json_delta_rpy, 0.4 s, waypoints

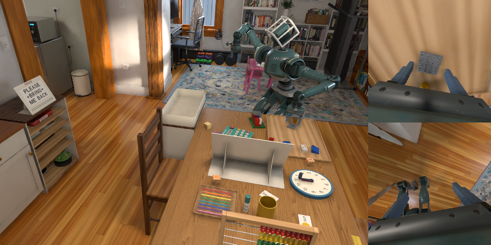R 320 -266 1054, 0 0 -100, 0 -100 0, 110. L 245 530 791, -1 0 -100, 53 -85 -1, 78. Base. Camera 1613 1900 1768, -30 -82 -49, -94 34 1

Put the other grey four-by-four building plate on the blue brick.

{"right": {"position": {"x": 0.1, "y": 0.1, "z": 0.0}}, "left": {"position": {"x": -1.1, "y": 0.1, "z": -30.6}, "rotation": {"roll": 0.0, "pitch": 0.0, "yaw": -0.5}}, "base": {"forward": -0.1, "left": -0.1, "turn_left": 0.0}}
